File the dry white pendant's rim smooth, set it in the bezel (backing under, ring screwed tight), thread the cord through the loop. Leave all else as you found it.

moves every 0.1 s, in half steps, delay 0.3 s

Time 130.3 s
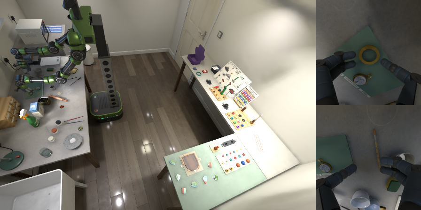C553 R169813557501600500460501591048t500467630i512532631m488532631e243751603 L189829497500600500403500526052t500535632i512466633m488466633e291771511

L500510503
L503512502
L503512502
L502512501
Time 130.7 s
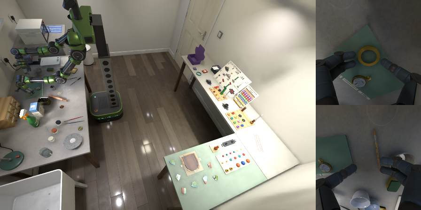C553 R169813557501600500460501591048t500467630i512532631m488532631e243751603 L189831498500600500403500526052t500535632i512466633m488466633e291770511

L502512501
L502512501
L503512500
L503512500
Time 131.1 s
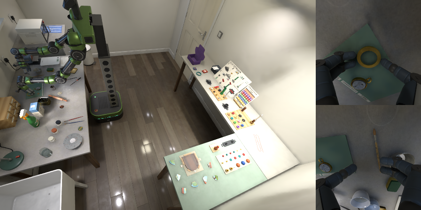C553 R169813557501600500460501591048t500467630i512532631m488532631e243751603 L189833498500600500403500526052t500535632i512466633m488466633e291770511

L503512500
L503498500
hold
hold
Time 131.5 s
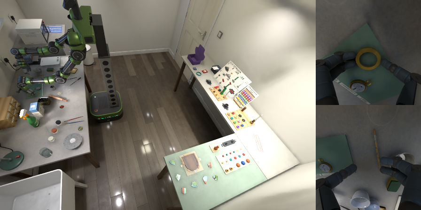C553 R169813557501600500460501591048t500467630i512532631m488532631e243751603 L188835498500600500403500526052t500534632i512466633m488466633e290770511

Lt500501500
hold
hold
L503496500t500501501
